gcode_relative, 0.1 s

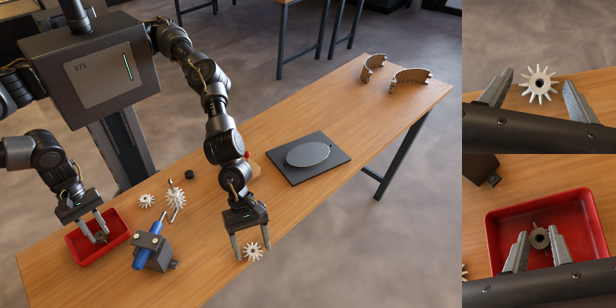R 497 -265 31, 56 0 -83, -1 -100 0, 29. L 812 31 20, 56 -23 -80, -38 -93 0, 72. Camera 1062 -208 747, -55 42 -72, 64 77 -5

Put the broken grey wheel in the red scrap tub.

T1 G91 G1 X-0.4 Y-0.2 Z-0.1 A0.0 B0.0 C0.0 S20.7
T2 G91 G1 X0.3 Y-0.4 Z-0.1
